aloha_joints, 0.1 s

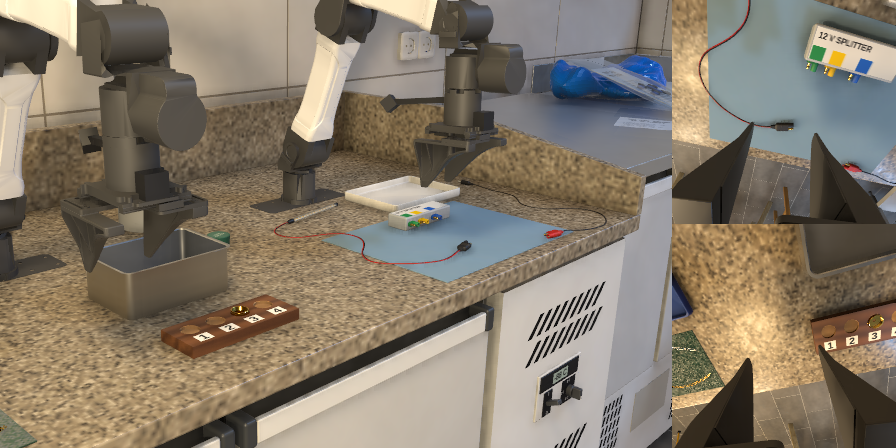R joints 1 25 74 81 90 3, 399 -293 117, 0 1 -100, 5 100 1, 71. L joints 0 21 81 75 88 3, 396 290 110, 5 -3 -100, -4 100 -4, 62. Camera 1181 -744 428, -67 68 -30, 71 70 2
[0.006, 0.367, 1.419, 1.304, 1.538, 0.049, 0.83, 0.011, 0.440, 1.295, 1.410, 1.564, 0.058, 0.95]

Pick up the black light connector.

[0.006, 0.367, 1.419, 1.303, 1.537, 0.031, 0.46, 0.011, 0.440, 1.295, 1.409, 1.564, 0.062, 0.64]
